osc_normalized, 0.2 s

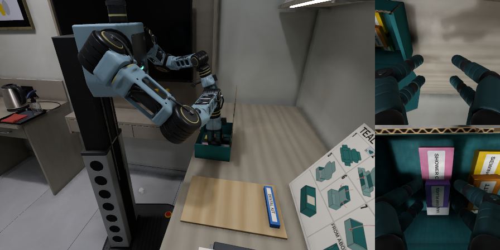R 411 -5 888, 10 -2 -99, 22 98 0, 46, tips 18 -31 131, 19 31 131, -19 31 131, -19 -31 131. L 426 232 1011, 37 -6 -93, 14 99 0, 40, tips 19 28 131, 19 -28 131, -19 -28 131, -19 28 131. Base. Camera 311 -790 1389, -3 89 -46, 100 2 -2

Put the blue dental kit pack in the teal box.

[0.000, 0.000, 0.063, -0.001, 0.002, -0.028, 0.16, 0.000, 0.000, 0.000, 0.000, 0.000, 0.000, 0.000, 0.000, 0.000, 0.000, 0.000, 0.000, 0.000, 0.000, 0.000, 0.000, 0.000, 0.000, 0.29, 0.000, 0.000, 0.000, 0.000, 0.000, 0.000, 0.000, 0.000, 0.000, 0.000, 0.000, 0.000, 0.000, 0.000, 0.000]
